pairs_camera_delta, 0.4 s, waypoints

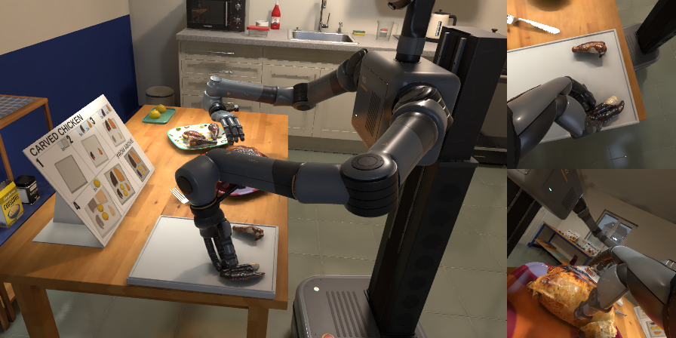R -65 -95 1327, 24 96 -13, 29 -20 -94, 90, tips 17 -6 123, 28 99 125, 6 101 124, -17 100 121. L -50 213 875, 36 92 -16, 14 -22 -97, 33, tips 17 -25 123, 26 -76 125, 6 -73 123, -15 -73 121. Base. Camera 1411, 5 -88 -48

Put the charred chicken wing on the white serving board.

R: position x=+0 y=+0 z=+0 grip=-1 thumb thumb_x=+0 thumb_y=+0 thumb_z=+0 index index_x=+0 index_y=+0 index_z=+0 middle middle_x=+0 middle_y=+0 middle_z=+0 ring ring_x=+0 ring_y=+0 ring_z=+0 | L: position x=+1 y=+1 z=+1 rotation rx=+0.0 ry=+0.1 rz=-0.1 grip=+34 thumb thumb_x=+0 thumb_y=+15 thumb_z=+0 index index_x=+1 index_y=-9 index_z=+0 middle middle_x=+0 middle_y=-28 middle_z=+0 ring ring_x=-1 ring_y=-16 ring_z=+0
